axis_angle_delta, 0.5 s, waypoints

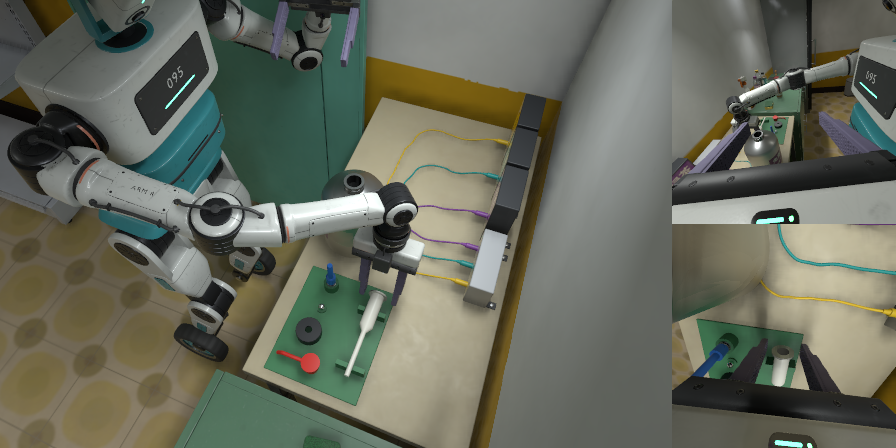R 606 -110 11, 0 -20 -98, 100 1 0, 60. L 346 165 346, 19 -93 -31, -98 -20 0, 128. Base. Camera 709 -528 927, -23 50 -83, 92 38 -3

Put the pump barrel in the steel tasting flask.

right position: 0.0 -0.1 -0.2; gripper: 2.0
